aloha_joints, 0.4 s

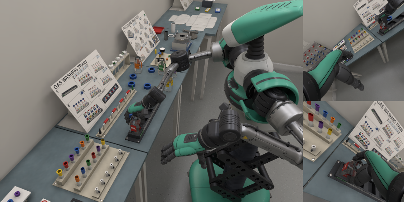R joints 80 12 -84 85 34 -92 91, 565 28 79, 3 -1 -100, 94 -34 3, 46, tips 15 16 124, 24 77 125, 6 77 125, -10 42 56, -22 42 51. L joints 109 107 -75 116 105 -78 -8, 376 433 299, -1 0 -100, -94 34 1, 96, tips 15 12 123, 21 -106 124, 4 -106 125, -13 -107 122, -28 -104 102. Torso joints 239. Base. Camera 469 911 908, 1 -79 -62, -100 0 -2
[1.895, 1.866, -1.303, 2.025, 1.829, -1.369, -0.146, 1.00, 0.015, 0.012, 0.123, 0.021, -0.106, 0.124, 0.004, -0.106, 0.125, -0.013, -0.107, 0.122, -0.028, -0.104, 0.102, 1.399, 0.204, -1.458, 1.476, 0.598, -1.603, 1.587, 0.47, 0.015, 0.016, 0.124, 0.024, 0.077, 0.125, 0.006, 0.077, 0.125, -0.010, 0.042, 0.056, -0.022, 0.042, 0.051, 0.239, 0.000, 0.000, 0.000]

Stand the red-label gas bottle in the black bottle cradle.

[1.895, 1.867, -1.302, 2.026, 1.830, -1.370, -0.146, 1.00, 0.015, 0.012, 0.123, 0.021, -0.106, 0.124, 0.004, -0.106, 0.125, -0.013, -0.107, 0.122, -0.028, -0.104, 0.102, 1.397, 0.205, -1.463, 1.478, 0.593, -1.601, 1.591, 0.55, 0.015, 0.011, 0.124, 0.024, 0.082, 0.125, 0.006, 0.083, 0.125, -0.011, 0.042, 0.056, -0.022, 0.042, 0.051, 0.238, 0.000, 0.000, 0.000]
